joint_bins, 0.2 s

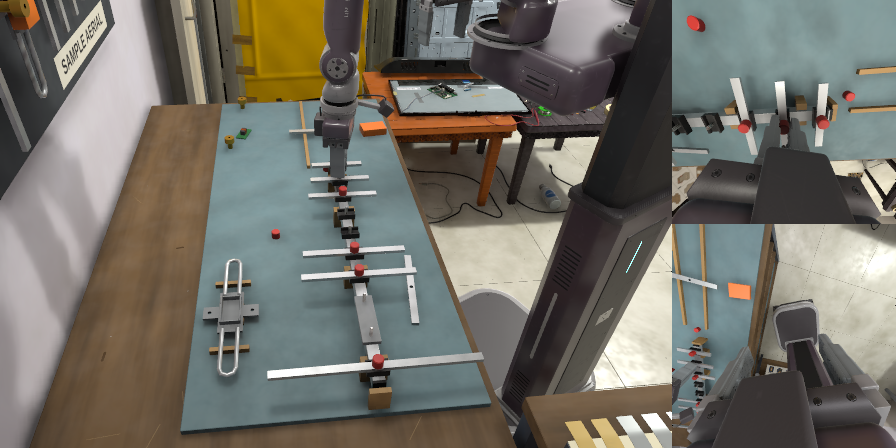R joints -42 34 6 110 0 29 42, 344 68 260, 0 0 -100, 0 -100 0, 94. L joints 54 27 64 86 -2 4 -2, 221 415 87, -1 -1 -100, 76 -65 0, 15. Torso joints 832. Base. Camera -536 903 667, 66 -42 -63, -53 -85 2

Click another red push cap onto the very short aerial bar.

128 127 127 128 128 129 128 255 128 131 128 125 128 127 128 0 126 128 128 128
